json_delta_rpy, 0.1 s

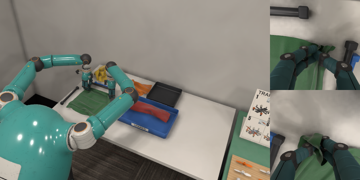R 607 -102 17, 0 0 -100, -85 -52 1, 0, tips 0 -2 145, 12 1 146, -12 4 147. L 603 79 19, 0 0 -100, 100 1 0, 0, tips 0 5 145, 12 -3 146, -12 -3 146. Base. Camera -546 -745 1163, 71 29 -64, 42 -91 5

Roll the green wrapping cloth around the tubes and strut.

{"right": {"position": {"x": 0.0, "y": 0.0, "z": -0.7}}, "left": {"position": {"x": -0.5, "y": -0.4, "z": -0.7}}}
